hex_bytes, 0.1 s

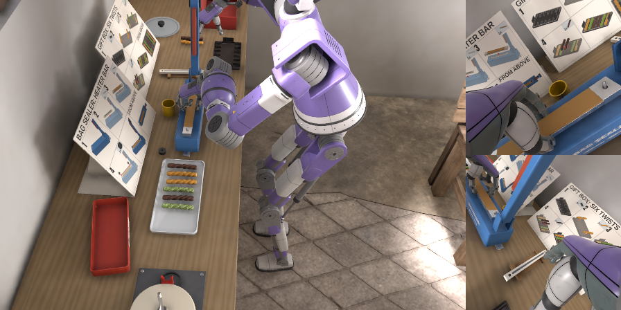R -63 1114 1697, 0 100 0, -89 0 -45, 96, tips 15 -12 123, 21 106 124, 4 106 125, -13 107 122. L -118 1187 1333, 0 100 0, 100 0 -4, 29, tips 15 -23 124, 24 -67 125, 6 -67 125, -10 -41 65. Base. Camera 2032, 3 74 68, 100 -4 0

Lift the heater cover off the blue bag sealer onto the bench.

8008008008008008000008008008008008008008008008008008008007FD7FE7C4800800800DB18008008008008008008008008008007FF7F1800800800
